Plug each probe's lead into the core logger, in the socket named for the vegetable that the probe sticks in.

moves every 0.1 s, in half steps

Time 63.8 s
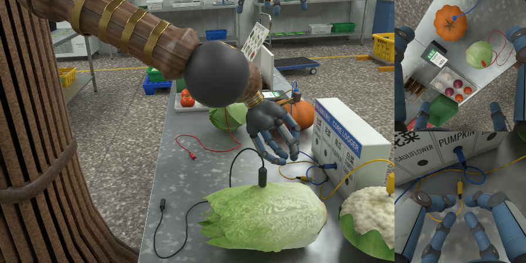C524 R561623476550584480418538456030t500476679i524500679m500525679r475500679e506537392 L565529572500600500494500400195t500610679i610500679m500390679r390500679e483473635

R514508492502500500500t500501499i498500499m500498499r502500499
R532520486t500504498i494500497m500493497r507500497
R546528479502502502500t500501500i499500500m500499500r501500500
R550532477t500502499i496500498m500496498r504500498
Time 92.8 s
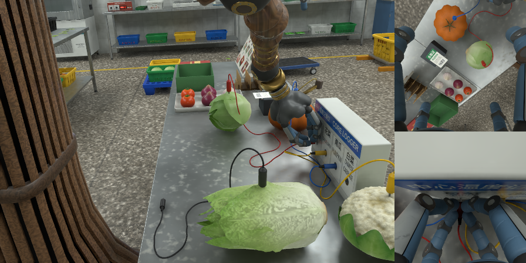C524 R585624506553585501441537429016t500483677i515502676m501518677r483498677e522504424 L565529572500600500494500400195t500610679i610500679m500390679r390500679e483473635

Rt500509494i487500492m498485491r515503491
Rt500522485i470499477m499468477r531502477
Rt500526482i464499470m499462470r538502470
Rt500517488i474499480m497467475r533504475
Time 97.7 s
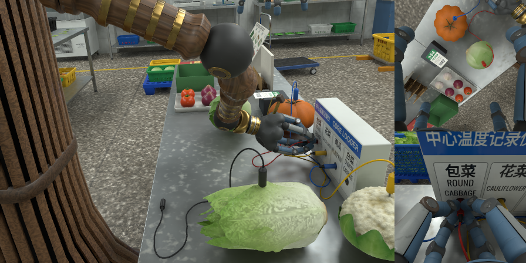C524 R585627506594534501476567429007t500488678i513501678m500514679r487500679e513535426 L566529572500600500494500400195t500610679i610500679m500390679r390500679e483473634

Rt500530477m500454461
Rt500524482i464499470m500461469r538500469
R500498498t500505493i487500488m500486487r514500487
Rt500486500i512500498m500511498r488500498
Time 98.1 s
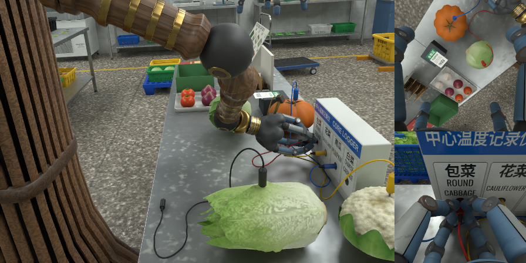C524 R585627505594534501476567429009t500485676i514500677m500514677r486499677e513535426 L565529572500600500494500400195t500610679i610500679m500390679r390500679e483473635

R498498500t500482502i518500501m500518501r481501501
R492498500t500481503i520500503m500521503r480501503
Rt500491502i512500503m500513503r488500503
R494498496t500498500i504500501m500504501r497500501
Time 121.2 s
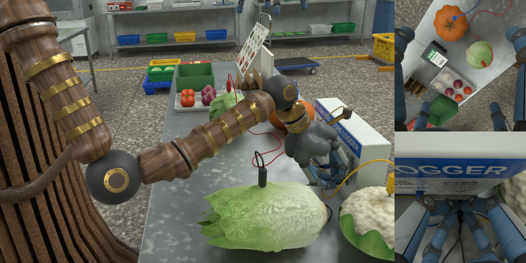C524 R583624445553585501441537428012t500486676i513500675m502518677r482497677e454588399 L565529572500600500494500400195t500610679i610500679m500390679r390500679e483473634

R504498498
R502498498
hold
hold
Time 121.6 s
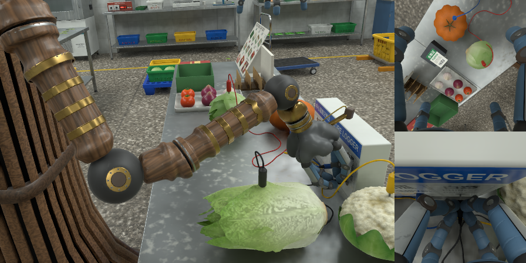C524 R584624445553585501441537428012t500486676i513500675m502518677r482497677e455588400 L565528572500600500494500400195t500610679i610500679m500390679r390500679e483473634

hold
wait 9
R500498498t500502498i496500497m498493496r507503496
R502500498t500512493i483500489m498479487r521503487e502500510
R504500498t500521485i470500477m498466475r534503475e502502516
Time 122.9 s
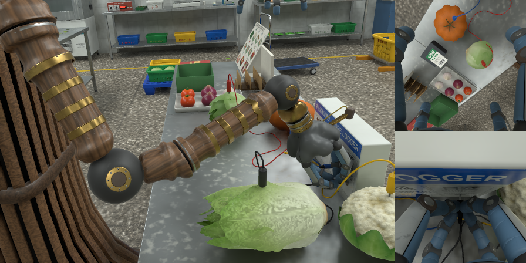C524 R584624445553585501441537428008t500489675i510500673m503516676r484497676e455588401 L565528572500600500494500400195t500610679i610500679m500390679r390500679e483473634

R504500500t500521485i470500476m497465473r535503473e504500512
R504500500t500521484i469499474m497464471r536503471
R504500500
R506500498
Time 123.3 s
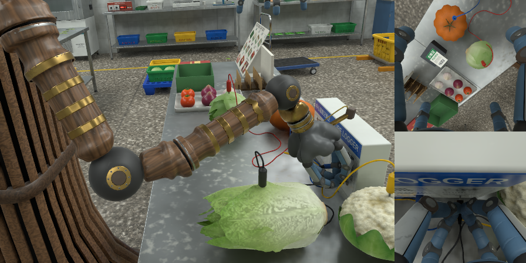C524 R585624445553585501441537428002t500492673i509502672m503514675r486496675e455589403 L565528572500600500494500400195t500610679i610500679m500390679r390500679e483473634

hold
hold
hold
hold
hold
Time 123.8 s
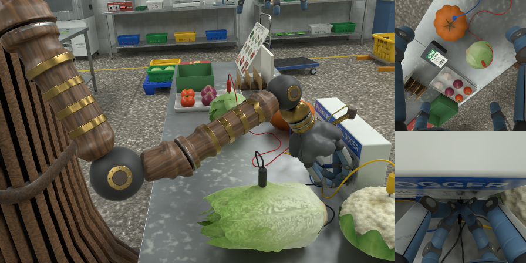C524 R585624445553585501441537428002t500492673i508502672m503514675r486496675e455588403 L565529572500600500494500400195t500610679i610500679m500390679r390500679e483473634

hold
R502498500502500496500t500517487i473498479m497468475r532504475
R502496500502500492500t500503496i490498493m497485489r515504489
R500496498500500478500t500486504i512498504m497507501r493504501
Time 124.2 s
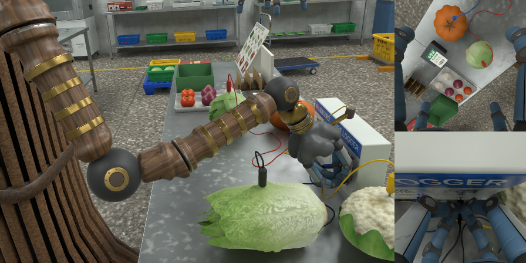C524 R586624445557582501443540429005t500490673i509501672m503514675r486496675e454589403 L565528572500600500494500400195t500610679i610500679m500390679r390500679e483473634

R498498496500500466500t500480506i520499507m497515504r485504504
R492504498501500458500m497516505r484505505
R488506500501500454500i512500504m498513504r485504504
R488508500501502452500t500494502m500504501r494501502
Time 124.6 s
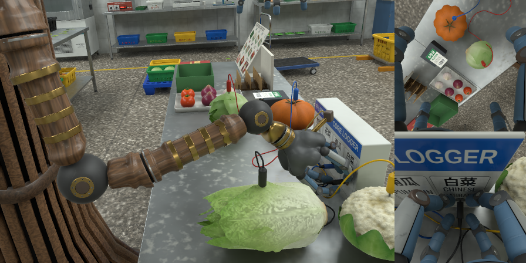C524 R585624445579562502458556429038t500473678i527500678m499530679r469501679e433597415 L565528572500600500494500400195t500610679i610500679m500390679r390500679e483473634

R488514500499502452500t500495502r500499500
R488518500499502456500t500504501i496500501m501494500r506499500
R490516498500502464500t500506500
R492512498500500476500t500507499i495500500m500494500r506500500
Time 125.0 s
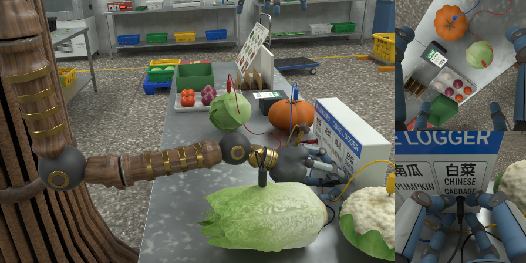C524 R584627445593537501475566429031t500475679i525500680m500526679r473500679e416600431 L565529572500600500494500400195t500610679i610500679m500390679r390500679e483473634

R494504498500500488500t500507499i494500499m500494499r506500499
R498500496i494500500m500494500r506500500
Rt500505500i495500500m500494500r506500500
Rt500505500i495500500m500495500r506500500
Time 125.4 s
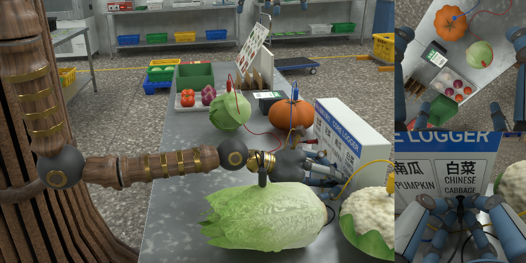C524 R584627445594534501477567429018t500482679i519500679m500519679r480500680e414600433 L565529572500600500494500400195t500610679i610500679m500390679r390500679e483473634

Rt500505500i494500499m500494499r506500499
Rt500505500i494500499m500494499r506500499
Rt500499500i497500500m500497500r506500500
Rt500504498i494500497m500494497r505500498
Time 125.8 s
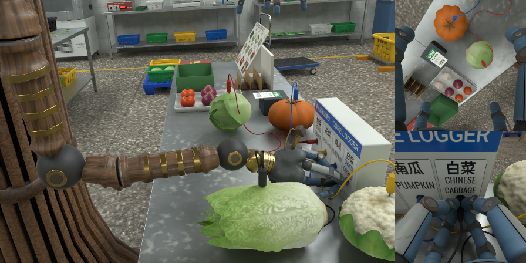C524 R584627445594534501477567429013t500484680i516500680m500516680r485500680e414600433 L565528572500600500494500400195t500610679i610500679m500390679r390500679e483473634

Rt500518490i476500485m500476485r523500485
Rt500529481i461500470m500461470r538500470
Rt500532477i456500463m500456464r542500464
R496500498i457500464m499457464r541500465
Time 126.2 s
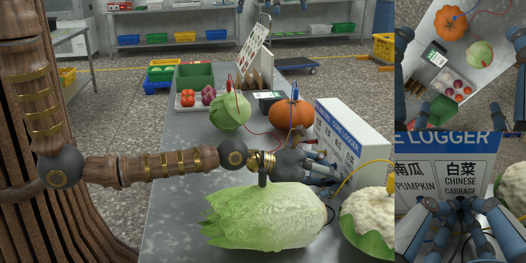C524 R584627445594534501477567429007t500487678i514500678m501514678r487500678e414600433 L565529572500600500494500400195t500610679i610500679m500390679r390500679e483473634

Rt500532476i456500462m499456462r542500463
hold
R500502498
R506502498
R512502498
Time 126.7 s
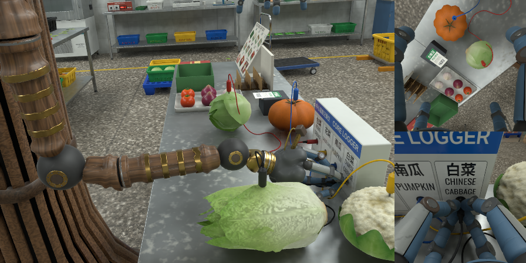C524 R585627446594534501477567429007t500488678i514501678m500514678r487500678e415600432 L565528572500600500494500400195t500610679i610500679m500390679r390500679e483473634

R518502496
R522502496
R524502496
R524500496
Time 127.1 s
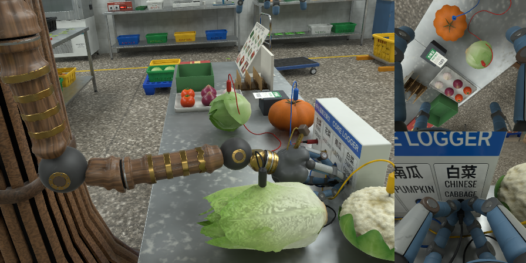C524 R586627446594534501476567429007t500488677i513502678m500515678r487501678e417600430 L565528572500600500494500400195t500610679i610500679m500390679r390500679e483473634

R528500496
hold
R520502494
R508504494
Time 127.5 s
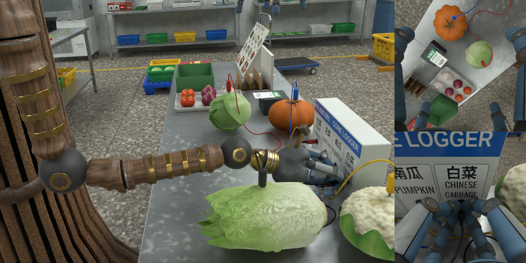C524 R586627446594534501476567429007t500489677i513502677m500515679r487502677e418600429 L565528572500600500494500400195t500610679i610500679m500390679r390500679e484473634

R500502494
R494502496
R492502496
hold
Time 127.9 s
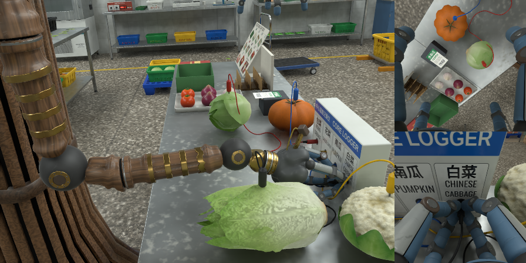C524 R586627446594533501477567429007t500488677i514502678m500515679r487501678e416600431 L566529572500600500494500400195t500610679i610500679m500390679r390500679e483473634

Rt500528479i459498466m500458465r540499467
R496502498t500513489i476498482m500475481r523499482
Rt500491499i503498497m500502496r496499497
Rt500482501i517499501m500517500r482499501
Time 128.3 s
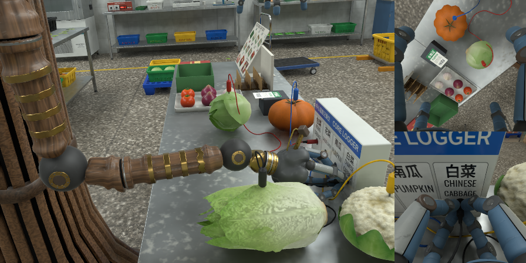C524 R586627445594534501477567429013t500483676i516500676m500515676r485499676e416600431 L565529572500600500494500400195t500610679i610500679m500390679r390500679e483473634

Rt500481502i519500502m500520502r480501502
R492496498i517500503
R492496498t500496501i506500501m500506501r494500501
hold
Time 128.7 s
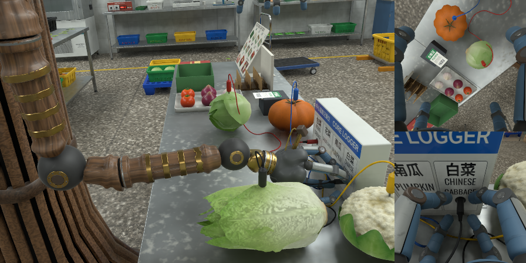C524 R585627446594534501477567429046t500467679i533500679m500533679r467500678e415600432 L565528572500600500494500400195t500610679i610500679m500390679r390500679e483473634

R494500498m500499500
R492500496t500501500i499500500
R492498498
R494498498
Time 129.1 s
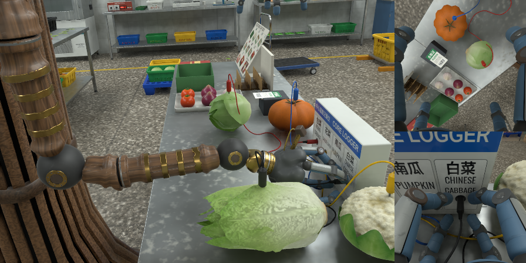C524 R584627446594534501477567429044t500468679i532500679m500532679r468500678e414600433 L565529572500600500494500400195t500610679i610500679m500390679r390500679e483473634

hold
hold
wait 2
Re504500504
R496496496
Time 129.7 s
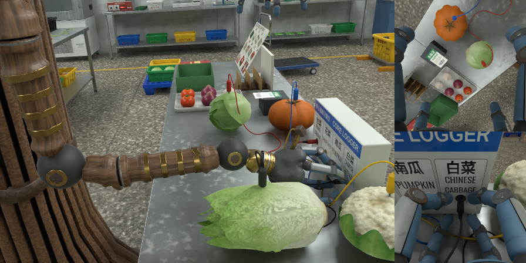C524 R584627445594534501476567429044t500468679i532500679m500532679r468500678e414600434 L565529572500600500494500400195t500610679i610500679m500390679r390500679e483473634

hold
hold
hold
R490494498t500498500i502500500m500502500r499500500
R480488500t500492500i507500500m500507500r493500500
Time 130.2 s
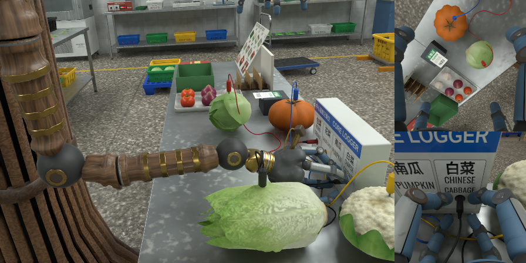C524 R583627445594534501476567429045t500468679i532500679m500532679r468500678e413599435 L565529572500600500494500400195t500610679i610500679m500390679r390500679e483473634

R466476504500500504500i508500500m500507500
R452466511500500510500i506500500m500506500
R440458521500500516500
R434452533500500524500
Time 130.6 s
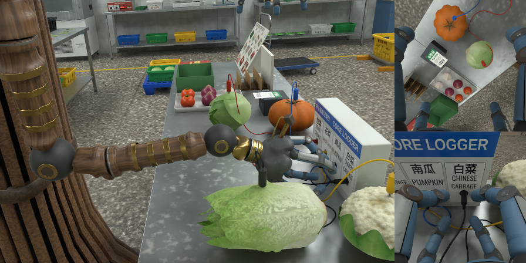C524 R574620448591541501472565429059t500461679i540500679m500539679r461500678e405598443 L565528572500600500494500400195t500610679i610500679m500390679r390500679e483473634

R433450541500500530500
R435452547500500534500
R441456547498502530500
R445460545498502526500
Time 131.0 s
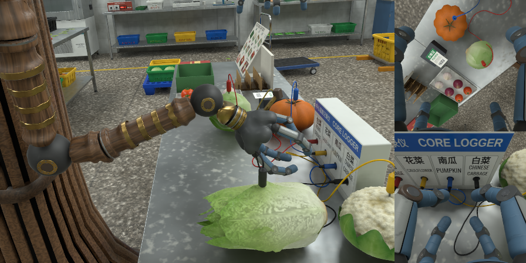C524 R559611458580560501458557429060t500460679i540500679m500540679r461500678e403598446 L565529572500600500494500400195t500610679i610500679m500390679r390500679e483473634

R451466537500500518500
R460472527
R472482518500500504500
R482490510
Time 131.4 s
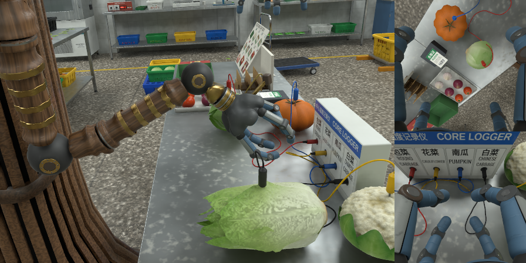C524 R551605465575567501454553429060t500460679i540500679m500540679r461500678e403597447 L565528572500600500494500400195t500610679i610500679m500390679r390500679e483473634

R492494502
hold
hold
hold
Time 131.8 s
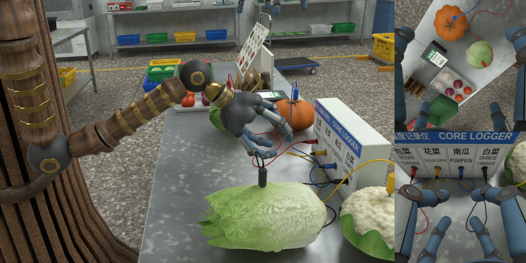C524 R550605466574567501453552429060t500460679i540500679m500540679r461500678e403597447 L565529572500600500494500400195t500610679i610500679m500390679r390500679e483473634

hold
hold
hold
hold
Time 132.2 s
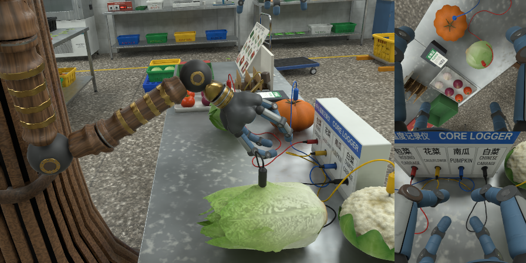C524 R550605466574567501453552429060t500460679i540500679m500540679r461500678e403597447 L565528572500600500494500400195t500610679i610500679m500390679r390500679e483473634

hold
hold
hold
hold
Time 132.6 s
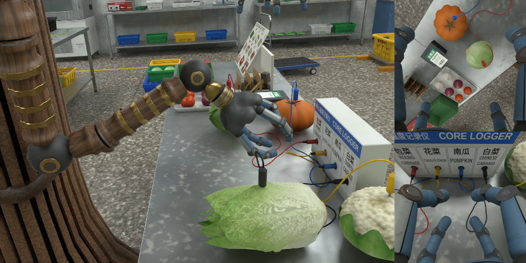C524 R550605466574567501453552429060t500460679i540500679m500540679r461500678e403597447 L565529572500600500494500400195t500610679i610500679m500390679r390500679e483473634

done
